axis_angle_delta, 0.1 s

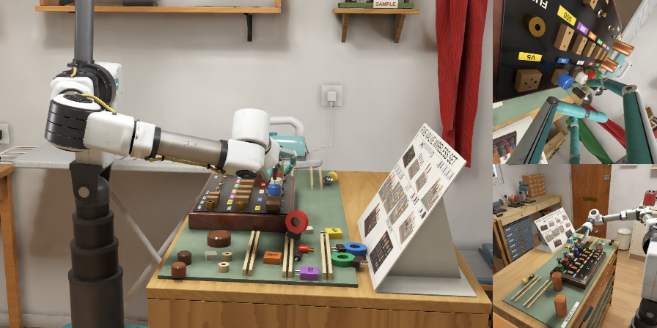R 549 -228 124, 14 82 -56, 8 55 83, 67, tips 0 53 155, 29 16 200, -29 16 200. Base. Camera 619 -1800 527, -9 97 -23, 100 9 1

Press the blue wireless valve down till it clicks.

position: 0.0 -0.1 0.3; rotation: -0.97 -0.23 0.00 0.7; gripper: 6.8; thumb: 0.0 0.0 0.0; index: 0.0 0.0 0.0; middle: 0.0 0.0 -0.1
base: 0.0 0.0 0.0
